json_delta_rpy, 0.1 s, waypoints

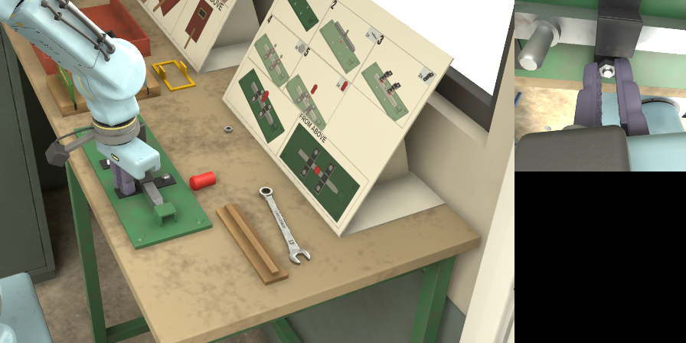R 342 184 946, 1 1 -100, 32 -95 0, 12. Camera 111 -741 1667, 36 72 -60, 90 -43 2

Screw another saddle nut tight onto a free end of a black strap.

{"arm": {"position": {"x": 1.2, "y": -0.1, "z": 0.0}, "rotation": {"roll": 0.0, "pitch": 0.4, "yaw": -15.3}, "grip": 0.00}}
